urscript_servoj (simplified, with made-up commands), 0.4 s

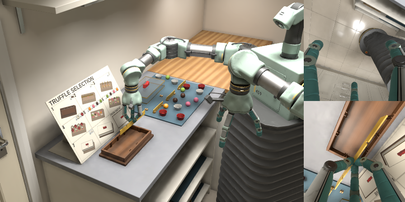R joints 92 45 -98 79 -116 98 -124, 576 -317 942, 1 4 -100, 61 -79 -2, 0, tips 0 -8 147, 5 4 146, -6 4 145. L joints 114 43 -85 113 -111 128 -62, 410 193 1158, 0 0 -100, 0 -100 0, 142, tips 0 82 147, 71 -41 147, -71 -41 147. Torso joints 380. Base. Camera 1008 903 1786, -35 -79 -50, -92 40 0
right: servoj([1.6098, 0.7832, -1.7183, 1.3732, -2.0165, 1.7048, -2.1603])
right: rq_move(255)
right: set_thumb([0.000, -0.008, 0.147])
right: set_index([0.005, 0.004, 0.146])
right: set_middle([-0.006, 0.004, 0.145])
left: servoj([1.9904, 0.7488, -1.4787, 1.9710, -1.9363, 2.2400, -1.0876])
left: rq_move(0)
left: set_thumb([0.000, 0.082, 0.147])
left: set_index([0.071, -0.041, 0.147])
left: set_middle([-0.071, -0.041, 0.147])
set_torso([0.380])
set_base([0.000, 0.000, 0.0000])

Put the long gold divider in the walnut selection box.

right: servoj([1.5668, 0.5474, -1.7012, 1.0832, -1.9836, 1.6791, -2.2042])
right: rq_move(237)
right: set_thumb([0.000, 0.009, 0.136])
right: set_index([-0.012, -0.008, 0.132])
right: set_middle([0.013, -0.007, 0.132])
left: servoj([1.9906, 0.7492, -1.4769, 1.9732, -1.9352, 2.2402, -1.0852])
set_base([0.000, 0.000, 0.0003])
